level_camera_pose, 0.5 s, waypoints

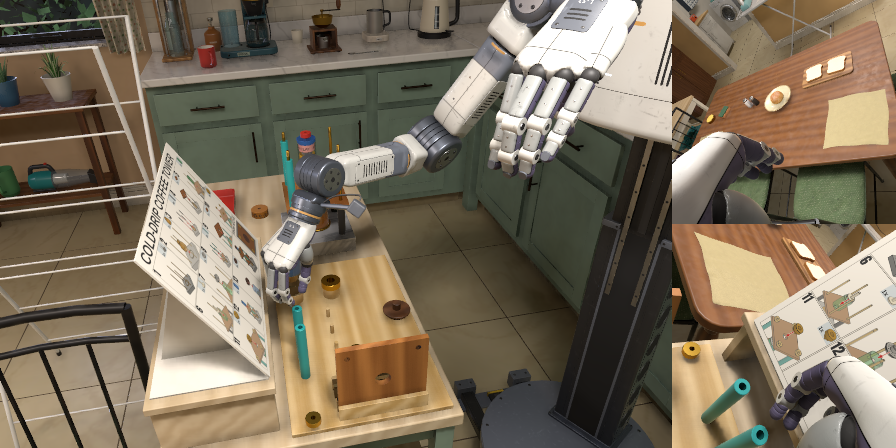R -106 605 749, 0 100 0, -65 0 -76, 23, tips 15 28 124, 23 66 125, 6 66 125, -10 40 66, -21 40 59. L 192 211 486, 0 100 0, 76 0 65, 96, tips 15 12 123, 21 -106 124, 4 -106 125, -13 -107 122, -28 -104 102. Base. Camera 773, -3 52 85, 100 5 0
R473651437500600500435500424023t500500500i500500500m500500500r500500500l500500500 L548553371500600500576500565096t500500500i500500500m500500500r500500500l500500500 B500500500

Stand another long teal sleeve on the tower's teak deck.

R474653436500600500436500423023t500501500i500499500 L548553372
